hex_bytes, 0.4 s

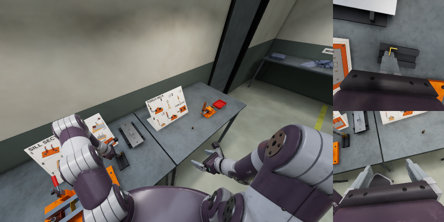R 187 600 265, -39 73 56, 83 1 56, 94. L -360 812 381, 29 93 21, 59 0 -81, 2. Base. Camera 1711, 0 69 73, 100 0 0

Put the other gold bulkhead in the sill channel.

80080080080080080000082D7FE77C800800800FF2800800800
